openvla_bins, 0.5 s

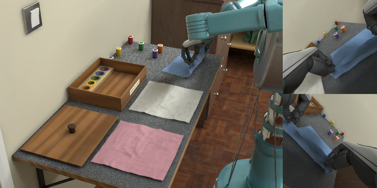R 311 -226 1840, 2 86 52, -93 -18 33, 0, tips 16 41 125, 21 54 124, 5 49 126. L 224 -150 1695, 2 86 52, 93 18 -33, 0, tips 14 -42 124, 23 -51 126, 5 -49 125. Base. Camera 845, 1 -85 -53

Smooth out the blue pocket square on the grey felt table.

111 126 140 125 136 125 0 128 128 128 128 128 128 128 128 128 103 125 143 126 136 125 1 128 128 128 128 128 128 128 128 128 128 128 128
